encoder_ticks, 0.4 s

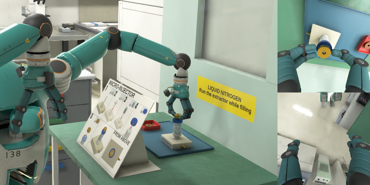R joints 107 56 -51 110 116 -111 -5, 354 -114 326, 0 0 -100, 0 100 0, 126, tips 0 -75 146, 12 74 147, -12 74 147. L joints 70 117 -86 81 -64 72 139, 284 681 125, 0 0 -100, -95 30 0, 35, tips 0 27 130, 12 -25 131, -12 -26 131. Torso joints 475. Base. Camera 1189 -831 696, -57 78 -26, 80 60 3
3262,2688,1473,3304,3367,786,1996,126,0,-75,146,12,74,147,-12,74,147,2845,3374,1074,2971,1321,2872,3634,35,0,27,130,12,-25,131,-12,-26,131,475,0,0,2048

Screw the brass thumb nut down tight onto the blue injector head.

3261,2688,1472,3303,3367,786,1996,126,0,-75,146,12,74,147,-12,74,147,2823,3373,1094,2970,1326,2872,3894,26,0,26,130,12,-17,131,-12,-16,131,475,0,0,2048
